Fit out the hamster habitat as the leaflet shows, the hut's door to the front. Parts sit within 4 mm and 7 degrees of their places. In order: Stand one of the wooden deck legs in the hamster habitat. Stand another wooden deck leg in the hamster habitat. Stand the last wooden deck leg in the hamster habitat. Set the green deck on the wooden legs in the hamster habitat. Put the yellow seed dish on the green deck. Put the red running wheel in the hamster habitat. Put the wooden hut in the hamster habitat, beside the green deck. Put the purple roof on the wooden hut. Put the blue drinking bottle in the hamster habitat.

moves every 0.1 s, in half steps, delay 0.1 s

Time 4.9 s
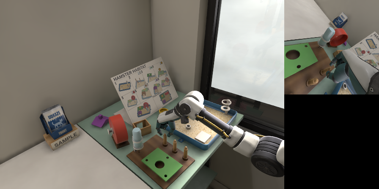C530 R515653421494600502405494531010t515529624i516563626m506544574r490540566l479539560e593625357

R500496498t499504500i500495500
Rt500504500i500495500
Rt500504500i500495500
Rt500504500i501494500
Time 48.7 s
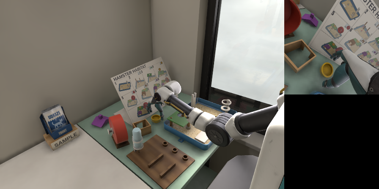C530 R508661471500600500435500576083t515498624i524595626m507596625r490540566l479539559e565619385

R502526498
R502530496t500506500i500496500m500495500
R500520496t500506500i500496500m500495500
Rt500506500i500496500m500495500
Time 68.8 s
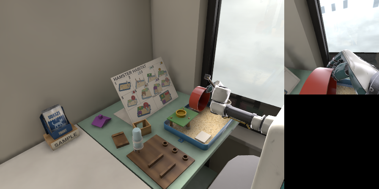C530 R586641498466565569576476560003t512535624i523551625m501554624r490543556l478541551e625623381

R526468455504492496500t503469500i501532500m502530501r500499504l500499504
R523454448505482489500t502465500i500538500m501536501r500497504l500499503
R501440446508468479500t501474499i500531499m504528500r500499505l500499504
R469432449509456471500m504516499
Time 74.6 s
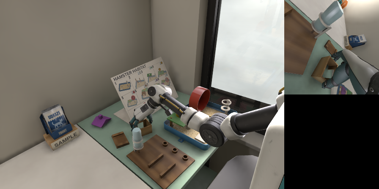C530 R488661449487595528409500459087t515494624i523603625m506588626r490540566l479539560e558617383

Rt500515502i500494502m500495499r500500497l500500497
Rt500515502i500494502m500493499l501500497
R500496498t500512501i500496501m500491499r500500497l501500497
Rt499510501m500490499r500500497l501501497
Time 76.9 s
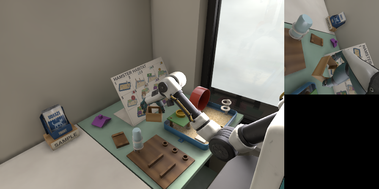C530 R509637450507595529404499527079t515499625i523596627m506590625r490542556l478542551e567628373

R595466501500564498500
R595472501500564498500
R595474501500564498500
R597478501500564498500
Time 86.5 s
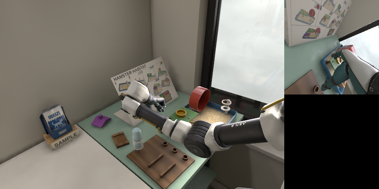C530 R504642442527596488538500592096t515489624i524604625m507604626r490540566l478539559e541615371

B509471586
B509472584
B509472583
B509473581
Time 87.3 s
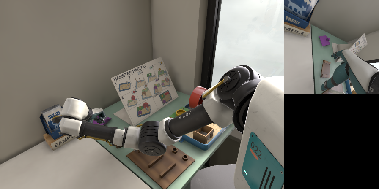C530 R433642420529596503491500600096t515489624i524604625m507604626r490540566l478539559e497615374

B505483550
B504485543
B503489534
B502492524
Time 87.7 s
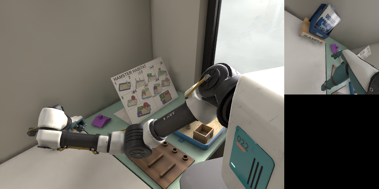C530 R419642410529596506479500598096t515489624i524604625m507604626r490540566l478539559e488616372

B501495514
hold
hold
hold
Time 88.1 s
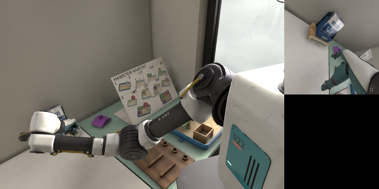C530 R415642406529596507476500597096t515489624i524604625m507604626r490540566l478539559e485616371

hold
hold
R527500506500492500500
R554502515500486500500
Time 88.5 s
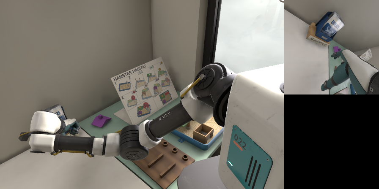C530 R415642406528596507474500597096t515489624i524604625m507604626r490540566l478539559e486616372

R582508535500476500500
R587510552500472500500
R583514571500468500500
R566514584500468500500
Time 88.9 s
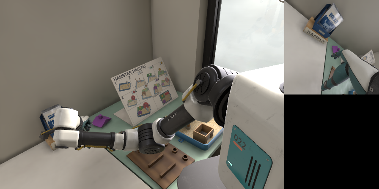C530 R429644414527596512461500592096t515489623i524604625m507604626r490540566l478539559e499623383

R545514596502468498500
R530516604502468498500
R512516605500466500500
R498516607500468500500
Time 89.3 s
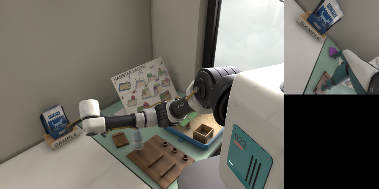C530 R437648436524595519440500580096t515489623i523604625m507604626r490540566l478539559e521612415

R486514606500468500500
R476516607500468500500
R469516601500468500500
R465518600500468502500
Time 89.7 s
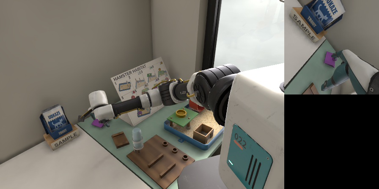C530 R433652456521595523424501565096t515489623i523604625m507604626r490540566l478539559e523599426

R466518584502472502500
R470516571502476502500
R477518550502482500500
R485516534502488500500
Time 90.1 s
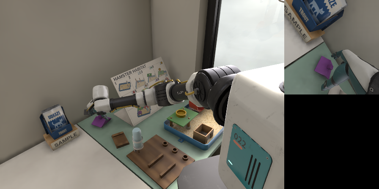C530 R427655470517595526415501553096t515489623i523604625m507604626r490540566l478539559e519600423

R493512515502492500500
hold
hold
R502496498
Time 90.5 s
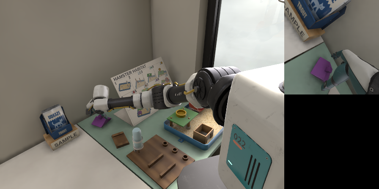C530 R425657473516595527413500549096t515489623i523604625m507604626r490540566l478539559e515602420

hold
hold
hold
R507524505t500508501i500495500m500496500
R511548511
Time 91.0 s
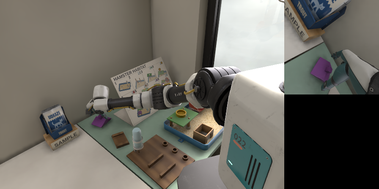C530 R425657473515595527413500549096t515490624i523603625m507604626r490540566l478539559e515603420

R511556513498500500500i500495500m500496500
R507536509t499504500i500495500m500496500
R504516504500500502500t500504500i500495500m500496500
R504504500t500504500i500495500m500495500
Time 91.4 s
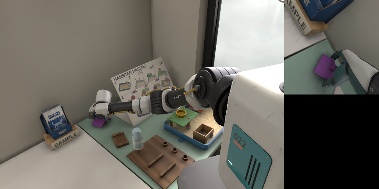C530 R426666476515595526413501549085t515498625i523597625m507599625r490540566l478539559e512606416

Rt500504500i500495500m500495500
R504496498t500504500i500495500m500495500
Rt500504500i500495500m500495500
Rt500499500i501500500m500495500
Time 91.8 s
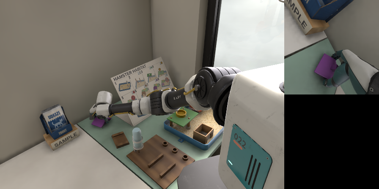C530 R427667476515595527413500549075t515502624i523591625m506592625r490540566l478539559e512607416

Ri500501500m500495500
Rt500504500i500498500m500500499
Rt500511500i500495500m500498499r500500499l501500499
Rt500517500i500492500m500495499r500500497l501500497
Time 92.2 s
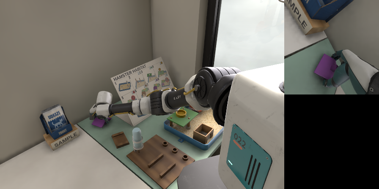C530 R427667476515595527413500549074t515502624i524590625m506590625r490540566l478539559e513607416

Rt500516500i499491500m500493500
Rt501516500i499490500m500491500r500500497l501500497
Rr500500497l501501497
R504494496
Rm500493499r500500497l500500498
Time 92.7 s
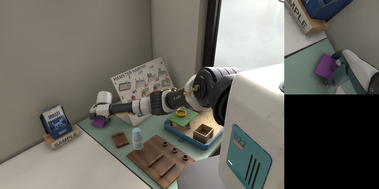C530 R427667476515595527413500549071t515503624i524589625m507589625r490540561l479540555e513607416

Rr500501497l500500498
R502494498
hold
Rr500501498l500501499
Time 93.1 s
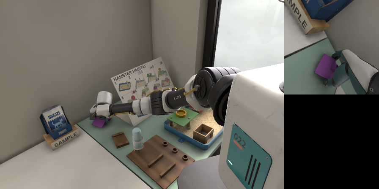C530 R427667476515595527413500549071t515503624i524589625m507589625r490541558l479540553e513607416

R502484498
R502468498
R500444498500496500500r499501499l500501499
R500422498500492500500
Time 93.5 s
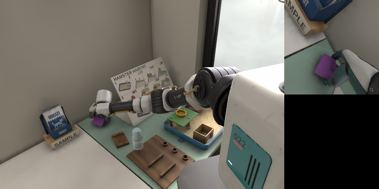C530 R427663476515595527412500548071t515503624i524589625m507589625r490542557l478541551e515604419

R494400497500488500500
R487388493500486500500
R479380490500484500500
R473380488500482500500
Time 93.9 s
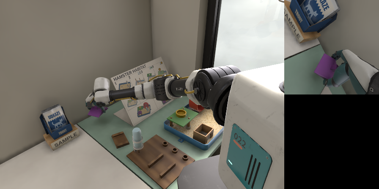C530 R424644475512595528409500540071t515503624i524589625m507589625r490542556l478541551e518591428

R466380485500482500500
R464382481498484500500
R462386475498484500500
R459388472500484500500
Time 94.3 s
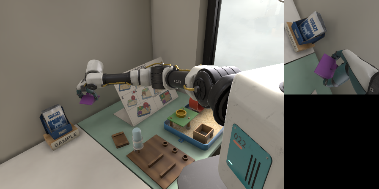C530 R417622473509595529405500530071t515503624i524589625m507589625r490542556l478541551e513583429

R457392466500484500500
R456392460500484500500
R455394452500484500500
R459396446500482500500
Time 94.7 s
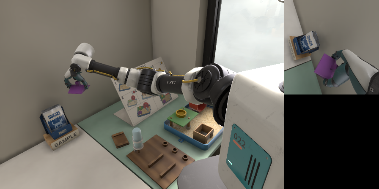C530 R408602466506595529402500519071t515503624i524589625m507589625r490542556l478541551e498585420

R462402437502484500500
R467406429502484500500
R472414416500484500500
R481422407500484500500
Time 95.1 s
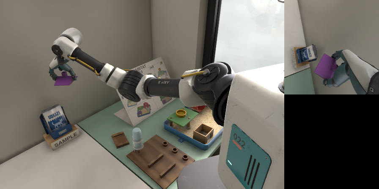C530 R400586453503595530400500508071t515503624i524589625m507589625r490542556l478541551e483581409

R490436396500482502500
R502452391500484502500
R514474388500484500500
R523496383498484500500
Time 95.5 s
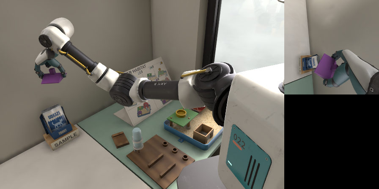C530 R399577436499595531400499499071t515503624i524589625m507589625r490542556l478541551e479582404

R530522389498482498500
R535548398498482500500
R534570416498484500500
R530584439498486500500
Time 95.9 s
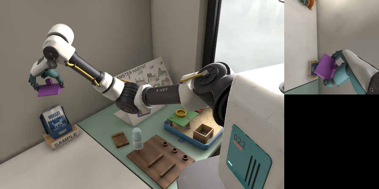C530 R404582416496595530401499487071t515503624i524589625m507589625r490542556l478541551e483591403

R522588460498486498500
R514582477498488498500
R507560485498490498500
R503530494
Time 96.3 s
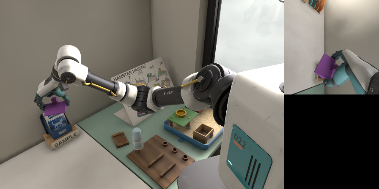C530 R408598409494595529402500479071t515503624i524589625m507589625r490542556l478541551e496598411

R502504496500498500500
hold
hold
hold
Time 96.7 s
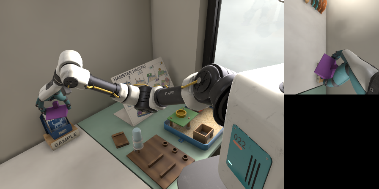C530 R408601408494595529403500478071t515503624i524589625m507589625r490542556l478541551e498599413

B499501495
B498504487
B497507476
B496510466
B495512457
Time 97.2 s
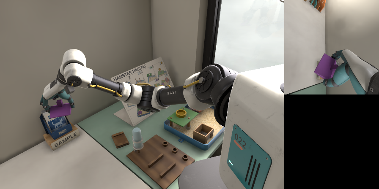C530 R412601413495596529402500481071t515503624i524589625m507589625r490542556l478541551e503599413

R504496498 B494515448
B493517441
B492519434
B492521427
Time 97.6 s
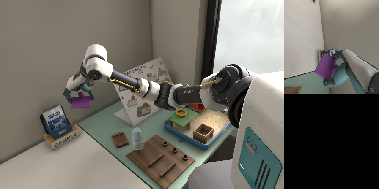C530 R431601427499595530400500495071t515503624i524589625m507589625r490542556l478541551e521599415

B491522423
B491523418
B491524416
B491524416
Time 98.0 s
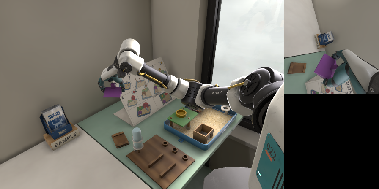C530 R465601444505595529401500517071t515503624i524589625m507589625r490542556l478541551e550599413

B490525415
B490524417
B491524418
R500494496502500500500 B492522422
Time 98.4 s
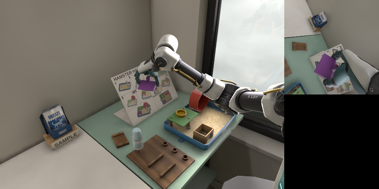C530 R510601454513596527410500543071t515503624i524589625m507589625r490542556l478541551e587599399

B492521427
B492519433
B493517440
B494515448
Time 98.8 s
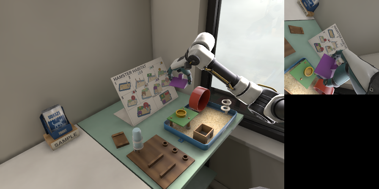C530 R545600453518595524421500561071t515503624i524589625m507589625r490542556l478541551e609599384

B495513456
B496510465
R498498498 B497507475
B498504485
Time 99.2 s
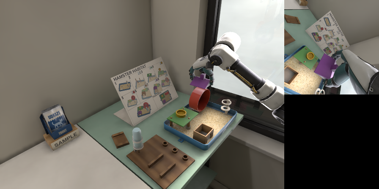C530 R564600449521595522428500569071t515503624i524589625m507589625r490542556l478541551e617599376

hold
hold
hold
hold
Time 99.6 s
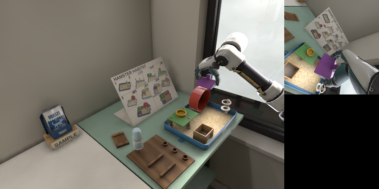C530 R568601449521595521430500571071t515503624i524589625m507589625r490542556l478541551e620599374

Rt502516500m499493500r500501499
hold
hold
hold
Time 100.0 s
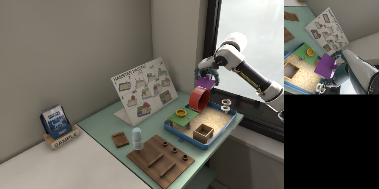C530 R568601449522595521430500571071t516503624i524589625m506589625r490543556l478542551e619599374

R497516486
R494536474
R490564463
R490578459t500516500
